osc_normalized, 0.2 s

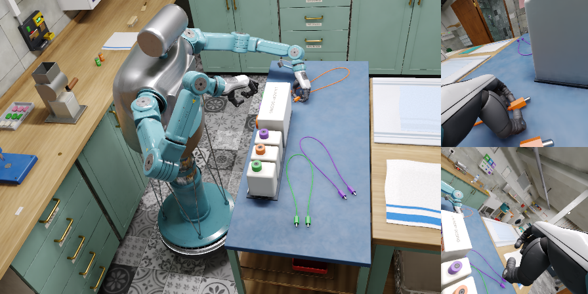R 449 -221 1271, 29 19 -94, 77 54 35, 13, tips 17 27 106, 17 67 108, 6 43 74. L 552 262 876, -26 -30 -92, -75 66 0, 8, tips 18 -30 106, 18 -61 108, 6 -44 75. Base. Camera 750 -1301 2158, -27 67 -69, 96 23 -15

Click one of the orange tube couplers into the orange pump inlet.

[0.000, 0.000, 0.000, 0.000, 0.000, 0.000, 0.72, 0.000, 0.000, 0.000, 0.000, 0.000, 0.000, 0.000, 0.000, 0.000, 0.000, 0.000, 0.000, 0.000, 0.000, 0.000, 1.00, 0.009, -0.094, -0.043, 0.020, 0.081, -0.049, 0.000, 0.000, -0.009, 0.000, 0.000, 0.000]
